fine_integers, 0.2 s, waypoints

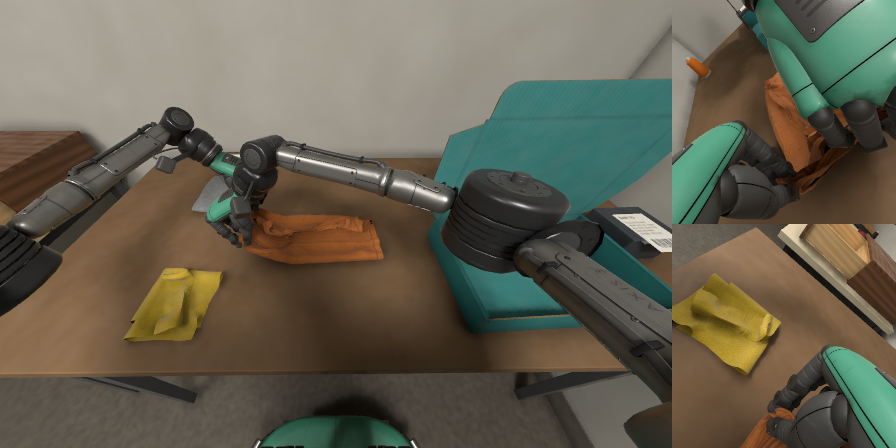R 481 210 76, 0 -3 -100, 1 100 -3, 2, tips 15 32 125, 22 48 125, 7 50 127, -13 47 122, -28 49 110. L 605 213 74, 0 -3 -100, 0 100 -3, 0, tips 16 -41 125, 22 -54 127, 5 -50 125, -13 -47 122, -28 -49 109. Base. Head 0 35. Camera 164 0 451, 70 0 -71, 0 -100 0
48075,20957,7593,-226,-31365,488,186,1476,3218,12464,2167,4772,12483,683,5036,12703,-1282,4732,12184,-2789,4945,10953,60524,21257,7430,-51,31378,-542,0,1581,-4078,12520,2230,-5435,12682,490,-5048,12474,-1275,-4717,12198,-2765,-4866,10937,0,0,0,-15,6185

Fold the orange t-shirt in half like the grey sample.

48109,20207,8647,-102,-31364,494,0,1930,6908,10804,1846,2986,11540,491,3733,12021,-1279,4716,12178,-2784,4938,10952,60559,20470,8379,-124,31383,-458,0,1952,-7706,10683,1892,-3159,11657,459,-4305,12077,-1273,-4797,12195,-2709,-4937,10930,4,0,1,-18,6184
